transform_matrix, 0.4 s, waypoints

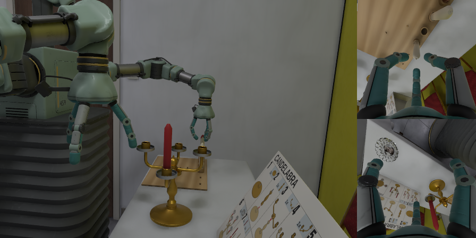R 329 -328 309, 0 0 -100, 0 100 0, 142, tips 0 -82 147, 71 41 147, -71 41 147. L 555 352 177, -1 0 -100, 47 88 0, 38, tips 0 27 147, 23 -14 147, -23 -13 147. Base. Camera 551 -845 464, -9 98 -17, 99 10 4
right matrix: -1.000 0.001 -0.003 0.329 0.001 1.000 0.000 -0.328 0.003 0.000 -1.000 0.309; gripper: 0.142; thumb: 0.000 -0.082 0.147; index: 0.071 0.041 0.147; middle: -0.071 0.041 0.147
left matrix: -0.884 0.468 -0.007 0.555 0.468 0.884 -0.001 0.352 0.006 -0.004 -1.000 0.177; gripper: 0.038; thumb: 0.000 0.027 0.147; index: 0.023 -0.014 0.147; middle: -0.023 -0.013 0.147
base: 0.000 0.000 0.000

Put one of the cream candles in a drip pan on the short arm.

right matrix: -1.000 0.000 -0.003 0.329 0.000 1.000 0.000 -0.328 0.003 0.000 -1.000 0.309
left matrix: -0.883 0.468 -0.007 0.556 0.468 0.883 0.000 0.348 0.006 -0.003 -1.000 0.087; index: 0.024 -0.013 0.147; middle: -0.023 -0.014 0.146
